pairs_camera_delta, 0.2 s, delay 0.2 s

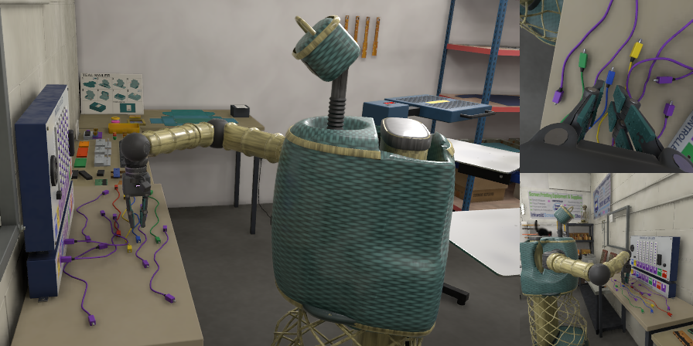R -380 146 1602, -3 97 24, -95 4 -31, 19. Base. Camera 694, 5 -95 -30

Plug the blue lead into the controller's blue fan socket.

position x=-1 y=+12 z=+4 rotation rx=+0.1 ry=-0.5 rz=-0.3 | base forward=+0 left=+0 turn_left=+0.0
